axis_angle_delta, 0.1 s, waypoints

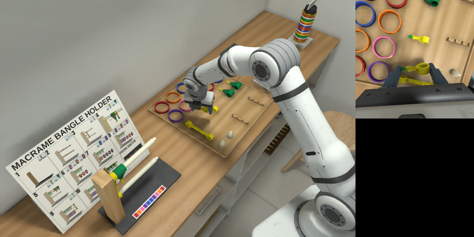R 666 -8 82, 9 -27 -96, -80 -60 9, 66. Base. Camera 15 547 1015, 54 -36 -76, -56 -83 0

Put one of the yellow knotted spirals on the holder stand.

position: -0.8 1.3 1.2; rotation: -0.62 -0.08 0.78 9.6; gripper: 5.6
base: 0.0 0.0 0.0
